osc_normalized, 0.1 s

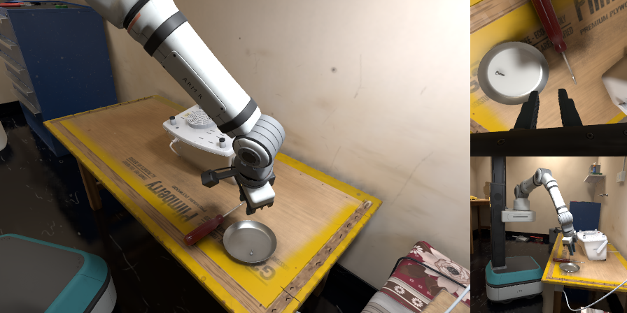R 223 -644 105, 36 9 -93, 74 58 35, 26. Base. Camera -262 -711 528, 83 18 -52, 23 -97 4

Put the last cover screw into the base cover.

[-0.075, -0.039, -0.082, -0.082, 0.094, 0.275, 0.52, 0.000, 0.000, 0.000]
